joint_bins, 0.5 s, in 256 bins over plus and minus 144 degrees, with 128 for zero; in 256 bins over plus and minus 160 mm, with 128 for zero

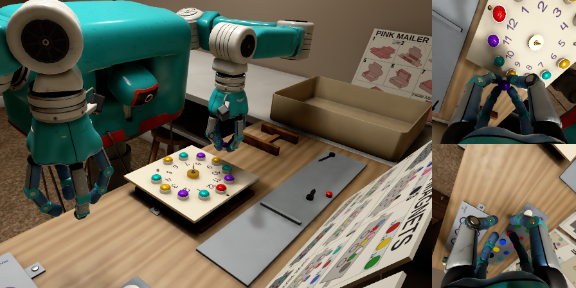R joints 73 84 -49 123 -75 98 -107, 381 -327 138, -1 0 -100, 96 -27 -1, 31, tips 0 -22 123, 22 0 123, 0 22 123, -22 0 123. L joints 93 31 -67 107 -87 95 -12, 381 27 90, 0 0 -100, -29 -96 -1, 18, tips 0 16 122, 15 0 123, 0 -16 122, -16 0 122. Torso joints 310. Base. Camera 735 -515 419, -51 73 -46, 80 60 6

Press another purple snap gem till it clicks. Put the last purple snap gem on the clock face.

128 128 128 128 128 128 128 63 128 128 128 128 128 128 128 128 128 128 128 128 132 114 127 124 127 127 139 6 128 127 129 127 129 128 129 128 128 128 129 128 128 128 128 128
